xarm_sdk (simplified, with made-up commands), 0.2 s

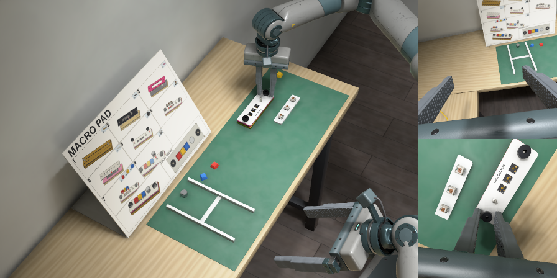R 491 -533 37, 0 0 -100, 95 -31 0, 26. L 534 153 320, 69 -43 -58, -57 -82 -7, 128. Base. Camera 721 806 1423, -2 -64 -76, -100 8 -4
right.set_servo_cartesian([490.8, -533.0, 36.8, -179.9, 0.0, 72.1])
right.set_gripper_position(172)
left.set_servo_cartesian([533.9, 152.6, 320.1, -173.0, -54.2, -40.7])
left.set_gripper_position(850)
base.move(0.0, 0.0, 0.0)

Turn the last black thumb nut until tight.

right.set_servo_cartesian([490.3, -533.5, 37.5, -179.9, -0.1, 109.6])
left.set_servo_cartesian([534.0, 152.6, 320.2, -173.0, -54.3, -40.7])
base.move(-0.1, 0.0, 0.0)
